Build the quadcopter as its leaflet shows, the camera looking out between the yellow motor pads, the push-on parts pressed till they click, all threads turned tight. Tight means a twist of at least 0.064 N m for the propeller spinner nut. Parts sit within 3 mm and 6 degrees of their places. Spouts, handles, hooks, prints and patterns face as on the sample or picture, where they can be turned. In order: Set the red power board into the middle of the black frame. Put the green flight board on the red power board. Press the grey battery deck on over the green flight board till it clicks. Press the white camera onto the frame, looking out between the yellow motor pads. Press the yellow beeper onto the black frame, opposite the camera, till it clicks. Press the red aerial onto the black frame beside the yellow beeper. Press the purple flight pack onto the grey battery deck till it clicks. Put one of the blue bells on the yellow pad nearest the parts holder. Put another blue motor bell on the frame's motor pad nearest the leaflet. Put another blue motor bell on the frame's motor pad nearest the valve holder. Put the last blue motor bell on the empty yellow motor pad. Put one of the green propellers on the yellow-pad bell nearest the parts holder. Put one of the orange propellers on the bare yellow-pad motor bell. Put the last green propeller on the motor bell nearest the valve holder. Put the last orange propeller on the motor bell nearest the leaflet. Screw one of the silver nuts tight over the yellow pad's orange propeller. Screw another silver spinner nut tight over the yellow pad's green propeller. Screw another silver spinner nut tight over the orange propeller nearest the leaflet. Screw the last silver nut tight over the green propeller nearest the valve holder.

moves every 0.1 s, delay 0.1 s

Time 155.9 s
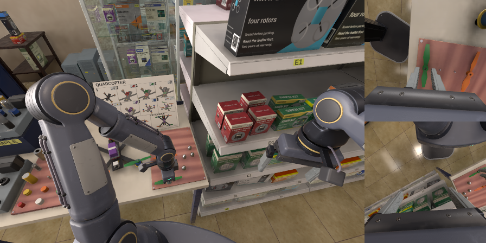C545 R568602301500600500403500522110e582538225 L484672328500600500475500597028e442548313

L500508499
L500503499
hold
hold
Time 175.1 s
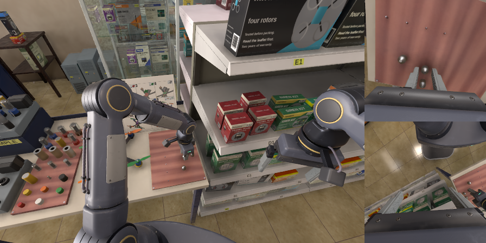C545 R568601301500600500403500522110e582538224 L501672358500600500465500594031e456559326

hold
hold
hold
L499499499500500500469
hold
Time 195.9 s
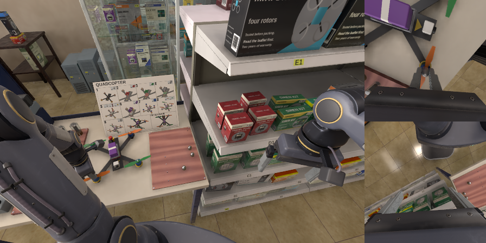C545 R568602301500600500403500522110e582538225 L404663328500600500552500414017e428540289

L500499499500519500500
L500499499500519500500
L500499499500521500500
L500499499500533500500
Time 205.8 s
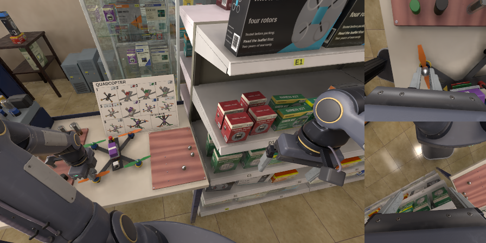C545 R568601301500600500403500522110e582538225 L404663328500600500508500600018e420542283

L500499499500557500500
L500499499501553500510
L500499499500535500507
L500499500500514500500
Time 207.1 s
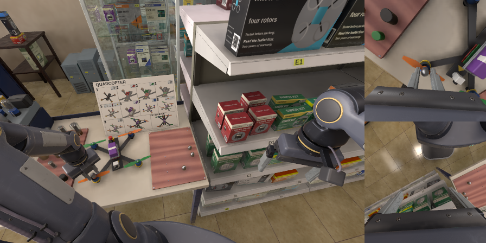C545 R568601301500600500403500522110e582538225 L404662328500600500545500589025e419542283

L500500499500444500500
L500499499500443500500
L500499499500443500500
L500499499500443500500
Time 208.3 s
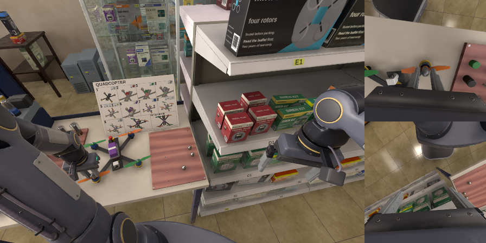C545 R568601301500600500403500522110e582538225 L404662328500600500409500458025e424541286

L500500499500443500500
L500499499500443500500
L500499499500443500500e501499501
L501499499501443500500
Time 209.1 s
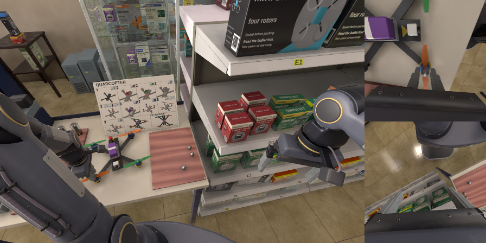C545 R568602301500600500403500522110e582538225 L404663328500600500558500419025e427540289

L501499499500442500500
L500499500500443500500
L500499499500444500500
L500499499500443500500
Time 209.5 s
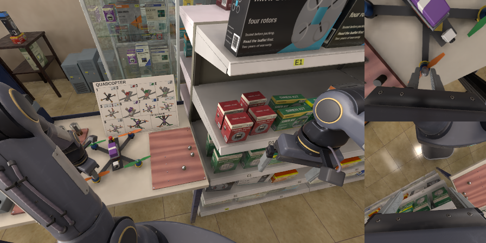C545 R568602301500600500403500522110e582538225 L404663328500600500598500479025e430540291

L500499499500447500500
L500500500500466500500
hold
hold
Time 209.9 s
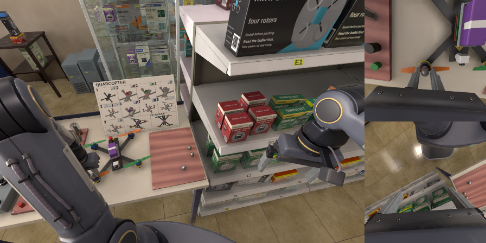C545 R568602301500600500403500522110e582538224 L403663328500600500596500529025e433540294

L500499499500500501475
hold
hold
hold
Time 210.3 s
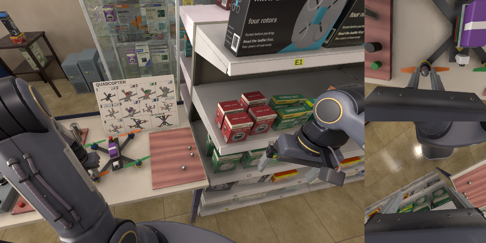C545 R568602301500600500403500522110e582538225 L403662328500600500596500529025e433540294

hold
hold
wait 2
L501500499500523500500
L501500499500546500500
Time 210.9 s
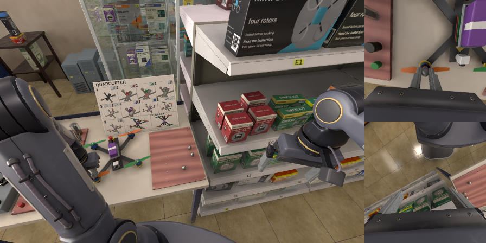C545 R568602301500600500403500522110e582538225 L403663328499600500597500526017e432540293

L500500499500556499500
L500500499500556500500
L500500499500556500500
L500500499500557500500
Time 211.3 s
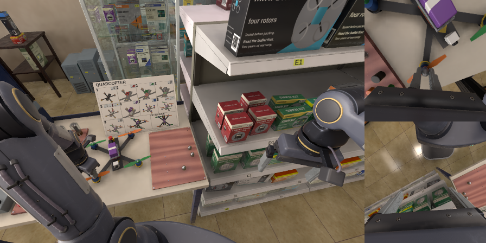C545 R568602301500600500403500522110e582538225 L404663328500600500580500440017e429540290

L500500499500556500500
L500500499500555500500
L500500499500556500500
L500500499500557500500
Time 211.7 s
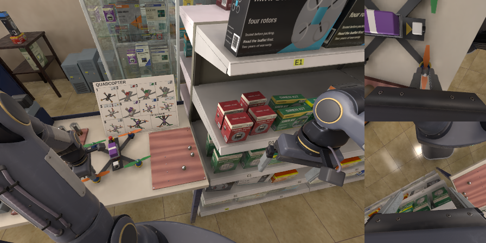C545 R568602301500600500403500522110e582538225 L404663328500600500510500401017e426540288

L500500499500557500500
L500500499500556500500
L500500499500556500500
L500500499500556501500
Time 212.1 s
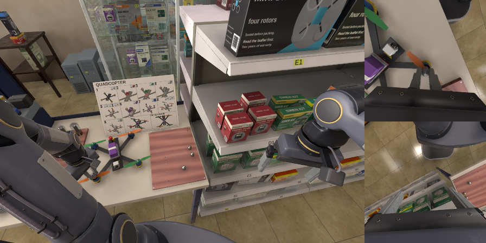C545 R568602301500600500403500522110e582538225 L404663328500600500442500418017e424541287

L500500499500557500500
L500500499500556500500
L500500499500557500500
L500500500500557500500
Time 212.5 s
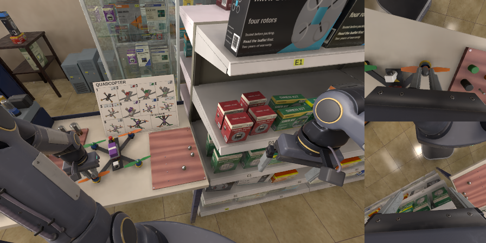C545 R568602301500600500403500522110e582538225 L404663328500600500400500498017e422541285

L500500500500556500500
L500500500501556500500
L500500499501556500500
L501500499500555500500
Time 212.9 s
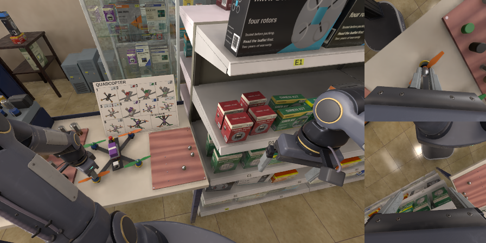C545 R568602301500600500403500522110e582538225 L403663328500600500423500564017e421541284

L501500499500547501500
L501499499500537500500
L501499499500528500500
L501499499500523500500
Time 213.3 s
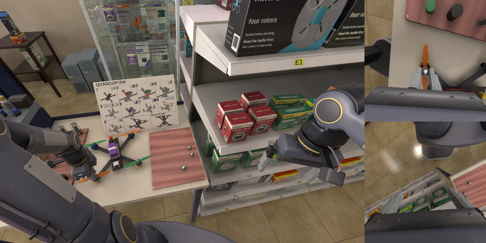C545 R568602301500600500403500522110e582538225 L404663328500600500476500597017e420541284

L500499499500516500500
L500499499500511500500
L500499499500506500500
hold
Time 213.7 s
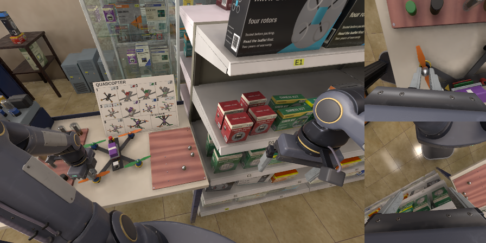C545 R568601301500600500403500522110e582538225 L404663328500600500498500600017e420542283

hold
L500499499500501500511
hold
hold
hold
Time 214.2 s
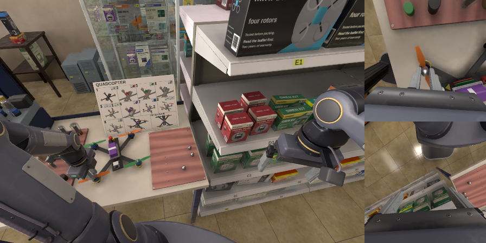C545 R568602301500600500403500522110e582538225 L403663328500600500498500600028e420542283

hold
L501500500
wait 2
L500499499
L500497499
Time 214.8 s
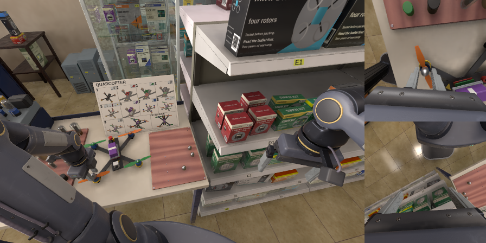C545 R568602301500600500403500522110e582538225 L404663328500600500499500600028e420542284

L502488499
L506479501501498500503
L519477506501489500500
L535481512500480500500
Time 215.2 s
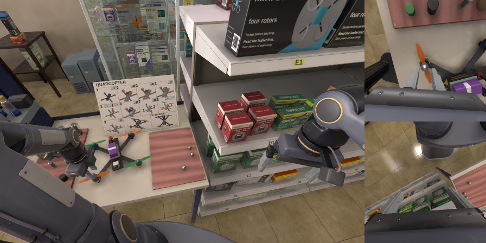C545 R568601301500600500403500522110e582538225 L407656329500600501492499600032e423539279

L550488518500473500500
L558496520500471500500
L563502521500468499500
L562505520500468499500
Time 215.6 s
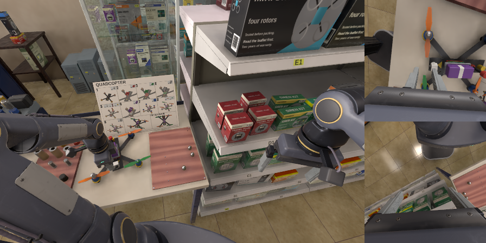C545 R568602301500600500403500522110e582538225 L433654339500600500448500585031e424539282

L565506517500467499500
L564505513500468500500
L566505509500468499500
L565505505500468499500
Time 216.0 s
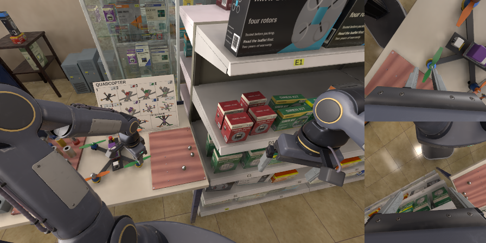C545 R568602301500600500403500522110e582538224 L460656344500600500416500554031e430542296

L566505501500468499500
L566506498500468500500
L563508496501468500500e537507523
L558510495501469499500e538507520
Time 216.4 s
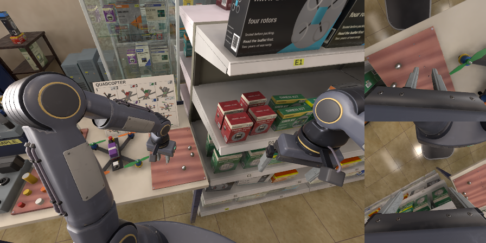C545 R568601301500600500403500522110e582538224 L488659344499600500401499511031e445544307

L547512495500473499500
L534513497500478499500
L520513498500485499500
L510511499500490499500
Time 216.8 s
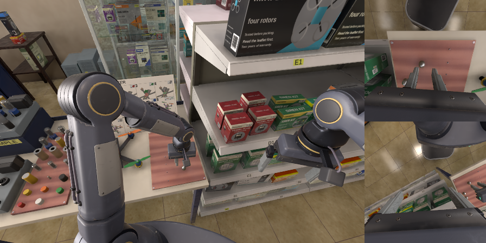C545 R568602301500600500403500522110e582538224 L500664343500600500401500484031e458547313

L502506499
hold
L499499499501500500500
hold
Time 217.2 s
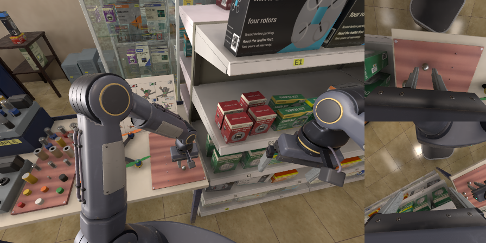C545 R568602301500600500403500522110e582538224 L501666343500600500402500480031e460548313

hold
L500507500
L500513500
L499515499
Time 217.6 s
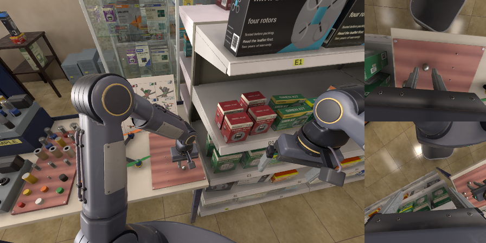C545 R568602301500600500403500522110e582538224 L501669343500600500402500480031e461549315

L499513499
L499510499
L500506499
L500503499
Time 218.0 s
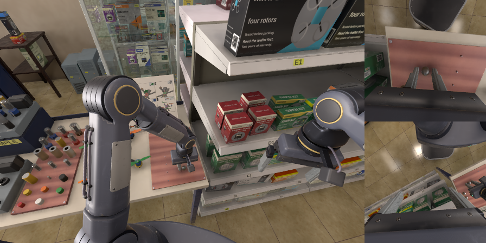C545 R568602301500600500403500522110e582538224 L501673343500600500402500480031e464551317

hold
hold
L499499499500500500469
hold
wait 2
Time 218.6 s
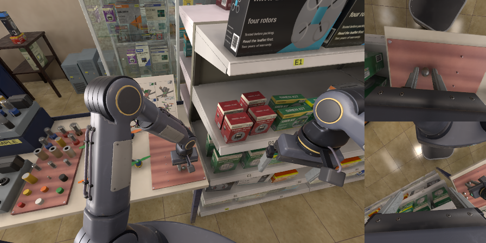C545 R568602301500600500403500522110e582538224 L501674343500600500402500480029e464551317

hold
hold
hold
hold
L498489500500499500500
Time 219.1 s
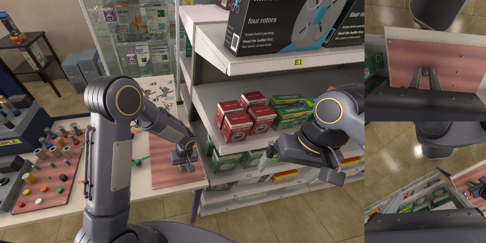C545 R568602301500600500403500522110e582538224 L501674343500600500402500480018e464551317

L494479500500497500500
L483473500500488500500
L470474501500479500500
L456475503500473499500
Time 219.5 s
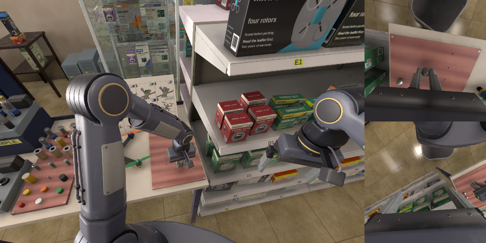C545 R568602301500600500403500522110e582538224 L494664343500600501407500464018e456545310

L444478504500471500500
L437482504500470500500
L435486504500470500500
L436490504500472500500
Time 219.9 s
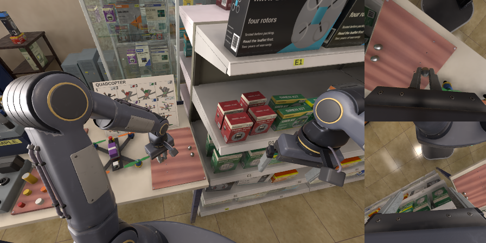C545 R568602301500600500403500522110e582538224 L469656345501600501431501428018e442540299

L442494503500476501500
L452500503500481501500
L465506502500487500500
L481510501500494500500
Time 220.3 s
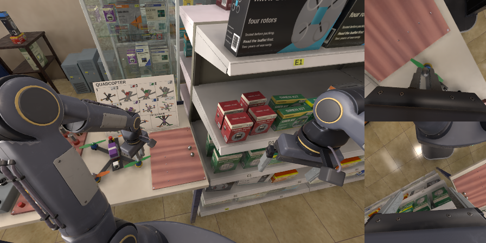C545 R568602301500600500403500522110e582538225 L448657347501600500455500411018e436540295

L492510500500498501500
L499506499
L500502499500500500500
hold
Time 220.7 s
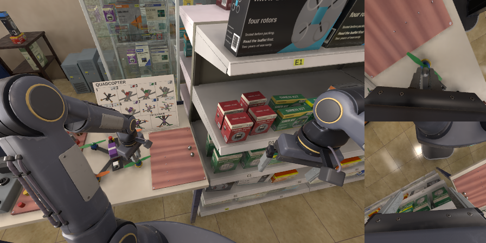C545 R568602301500600500403500522110e582538224 L447659347500600500456500410018e436541297

hold
hold
L501501499
L501504499
L500505499
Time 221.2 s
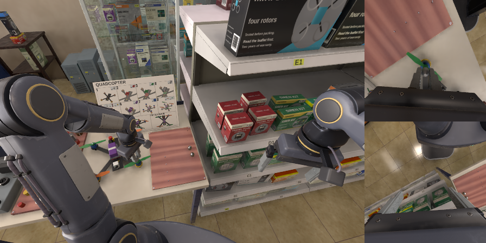C545 R568602301500600500403500522110e582538224 L447660347500600500456500410018e436541298

L499505499
L500504499
L500504499
hold
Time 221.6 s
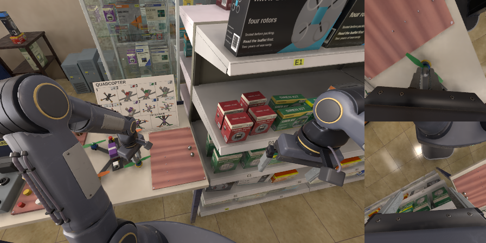C545 R568602301500600500403500522110e582538224 L447662347500600500456500410018e437542300

L500499499
hold
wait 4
L500499499500521500500
L500499499500542500500
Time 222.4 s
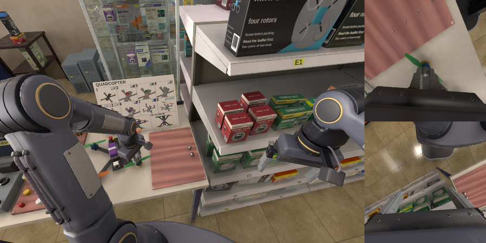C545 R568602301500600500403500522110e582538224 L447662347500600500453500412018e436542300

L500499499500551500500
L500499499500552500500
L500499499500552500500
L500499499500552500500
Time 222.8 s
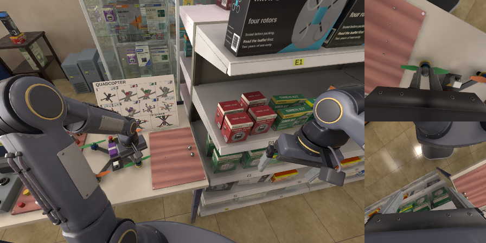C545 R568602301500600500403500522110e582538224 L447662347500600500406500467018e432543300

L500499499500552500500
L500499499500552500500
L500499499500552500500
L500499499500553500500
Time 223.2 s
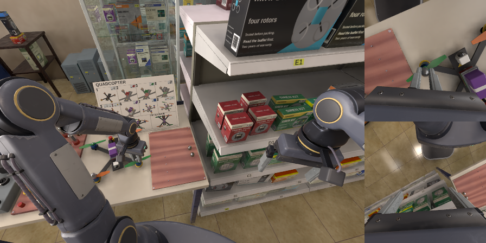C545 R568602301500600500403500522110e582538224 L447662347500600500413500549018e429544299

L500499499500552500500
L500499499500552500500
L500499499500553500500
L500499498500551500500
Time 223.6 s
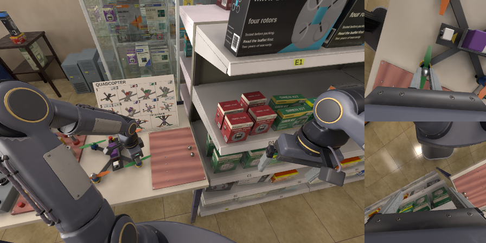C545 R568602301500600500403500522110e582538224 L447662347500600500462500593018e425545299

L500499498500538500500
L500499499500524500500
L501499499500518500500
L501499499500518500500
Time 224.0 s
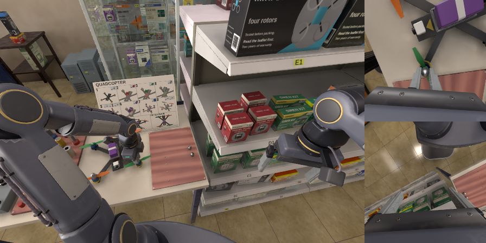C545 R568602301500600500403500522110e582538224 L447662347500600500511500599018e423546299

L500499499500517500500
L500499499500519500500
L500499499500531500500
L500499499500544500500
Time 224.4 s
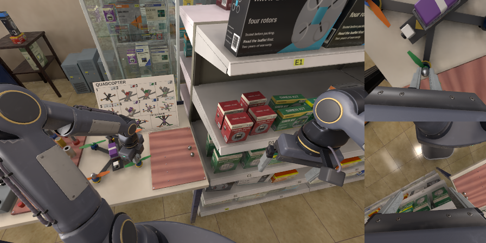C545 R568602301500600500403500522110e582538224 L447662347500600500539500592018e422547299

L500499499500550500500
L500499499500552500500
L500499499500553500500
L500499498500550500510
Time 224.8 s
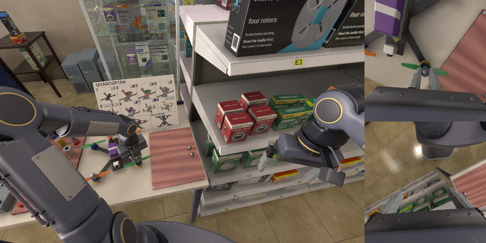C545 R568602301500600500403500522110e582538224 L447662347500600500594500534018e419548299

L500499498500531500507
L500499499500512500500
hold
hold
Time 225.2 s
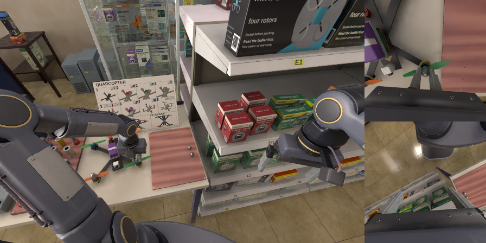C545 R568602301500600500403500522110e582538224 L447662347500600500600500506023e417549299

hold
hold
hold
L500499499501478500500
L500499499501456500500
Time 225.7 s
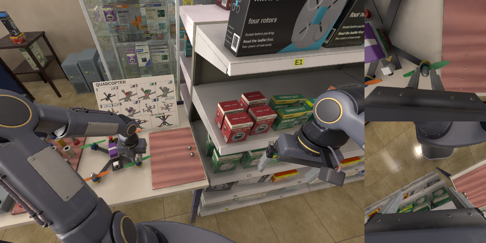C545 R568602301500600500403500522110e582538224 L447662347500600500600500510025e418549299

L500499498500447500500e505497500
L500499499500446500500
L500500499500446500500
L500500499500447500500
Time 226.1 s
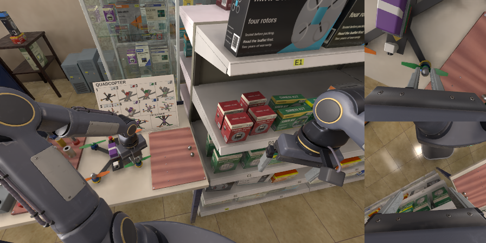C545 R568602301500600500403500522110e582538224 L447662347500600500564500576025e421547299

L500499499500447500500
L500499499500446500500
L500499499500446500500
L500499499500446500500
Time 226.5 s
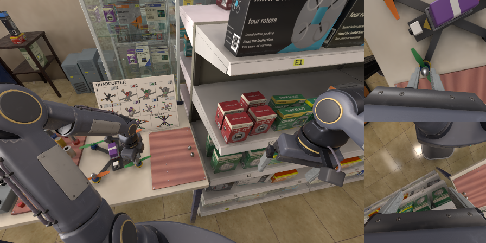C545 R568602301500600500403500522110e582538224 L447662347500600500491500600025e425545299

L500499499500447500500
L500500499500446500500
L500500499500446500500
L500500499500446500500
